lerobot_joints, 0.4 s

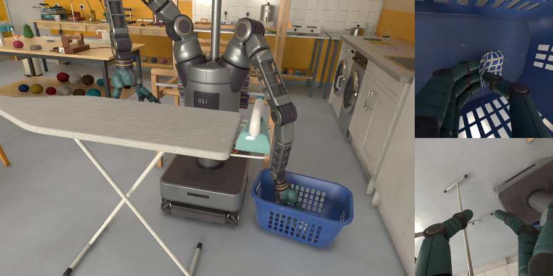R joints 45 23 19 141 -76 26 -103, 376 -369 766, 0 0 -100, -85 53 0, 60, tips 0 -46 232, 37 164 207, 0 43 235, -37 164 207. L joints 54 118 -31 61 12 -35 -148, 175 602 56, 10 42 -90, 23 87 44, 2, tips 0 10 228, 37 -19 235, 0 -20 233, -37 -19 235. Torso joints 17. Camera 1642 345 1340, -87 -19 -46, -23 97 3
{"right_j1.pos": 45.2, "right_j2.pos": 23.0, "right_j3.pos": 19.4, "right_j4.pos": 141.5, "right_j5.pos": -76.1, "right_j6.pos": 25.5, "right_j7.pos": -103.4, "right_grip.pos": 30, "right_thumb_x.pos": 0.0, "right_thumb_y.pos": -45.5, "right_thumb_z.pos": 231.6, "right_index_x.pos": 36.8, "right_index_y.pos": 163.9, "right_index_z.pos": 206.6, "right_middle_x.pos": 0.0, "right_middle_y.pos": 42.9, "right_middle_z.pos": 234.7, "right_ring_x.pos": -36.8, "right_ring_y.pos": 164.0, "right_ring_z.pos": 206.9, "left_j1.pos": 54.4, "left_j2.pos": 118.1, "left_j3.pos": -31.1, "left_j4.pos": 60.8, "left_j5.pos": 11.5, "left_j6.pos": -35.0, "left_j7.pos": -148.0, "left_grip.pos": 1, "left_thumb_x.pos": 0.0, "left_thumb_y.pos": 10.2, "left_thumb_z.pos": 228.4, "left_index_x.pos": 36.8, "left_index_y.pos": -19.4, "left_index_z.pos": 234.6, "left_middle_x.pos": 0.0, "left_middle_y.pos": -20.1, "left_middle_z.pos": 232.6, "left_ring_x.pos": -36.8, "left_ring_y.pos": -18.6, "left_ring_z.pos": 235.0, "t1.pos": 17.1}

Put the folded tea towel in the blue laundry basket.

{"right_j1.pos": 45.2, "right_j2.pos": 22.8, "right_j3.pos": 19.5, "right_j4.pos": 141.5, "right_j5.pos": -75.8, "right_j6.pos": 25.6, "right_j7.pos": -103.7, "right_grip.pos": 30, "right_thumb_x.pos": 0.0, "right_thumb_y.pos": -45.6, "right_thumb_z.pos": 231.5, "right_index_x.pos": 36.9, "right_index_y.pos": 164.1, "right_index_z.pos": 206.4, "right_middle_x.pos": 0.0, "right_middle_y.pos": 42.9, "right_middle_z.pos": 235.2, "right_ring_x.pos": -36.9, "right_ring_y.pos": 164.0, "right_ring_z.pos": 206.9, "left_j1.pos": 56.1, "left_j2.pos": 117.9, "left_j3.pos": -28.9, "left_j4.pos": 60.7, "left_j5.pos": 10.8, "left_j6.pos": -36.4, "left_j7.pos": -150.5, "left_grip.pos": 0, "left_thumb_x.pos": 0.0, "left_thumb_y.pos": -0.8, "left_thumb_z.pos": 223.0, "left_index_x.pos": 36.9, "left_index_y.pos": -18.3, "left_index_z.pos": 234.3, "left_middle_x.pos": 0.0, "left_middle_y.pos": -5.8, "left_middle_z.pos": 226.8, "left_ring_x.pos": -36.9, "left_ring_y.pos": -17.6, "left_ring_z.pos": 234.8, "t1.pos": 15.8}
